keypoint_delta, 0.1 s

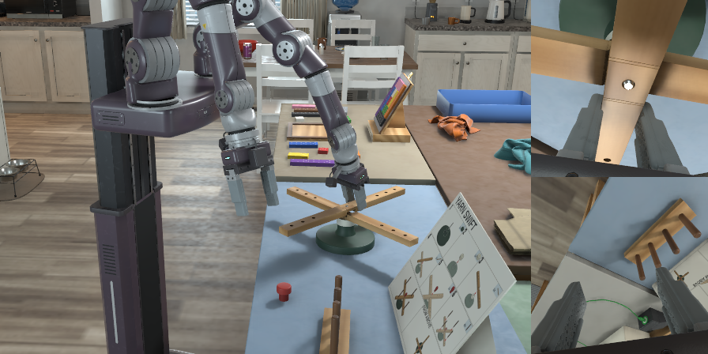R -15 496 1195, 21 95 -24, 75 0 66, 72. L 263 695 1692, 25 95 20, -64 0 77, 34. Base. Camera 808, 0 34 94, 100 0 0

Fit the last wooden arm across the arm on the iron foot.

R500500500 L500507500522499473478500526 B500500500
